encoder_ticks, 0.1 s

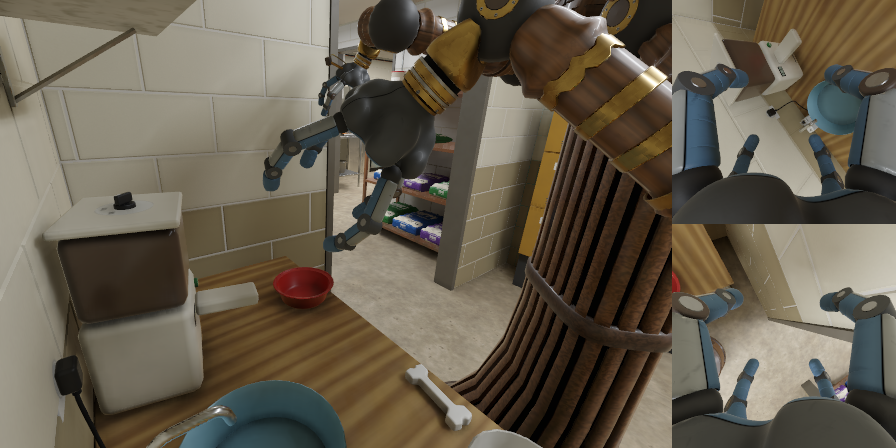R joints -41 94 78 127 -73 -87 25, 638 -426 535, 46 -15 -88, -36 -93 -3, 141, tips 0 -84 179, 77 0 179, 0 77 179, -77 0 179. L joints 105 50 -80 145 62 -85 64, 528 400 438, 65 -19 -73, -65 -65 -41, 140, tips 0 84 179, 76 0 179, 0 -76 179, -76 0 179. Torso joints 513. Camera 442 827 557, 14 -93 -35, -99 -16 3
1583,3113,2941,3497,1221,1063,2334,141,0,-84,179,77,0,179,0,77,179,-77,0,179,3248,2612,1137,3701,2751,1079,2773,140,0,84,179,76,0,179,0,-76,179,-76,0,179,513

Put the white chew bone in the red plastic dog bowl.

1582,3110,2952,3498,1230,1064,2337,124,0,-75,179,66,0,179,0,66,179,-66,0,179,3260,2554,1127,3702,2718,1060,2720,122,0,75,179,64,0,179,0,-64,179,-64,0,179,514
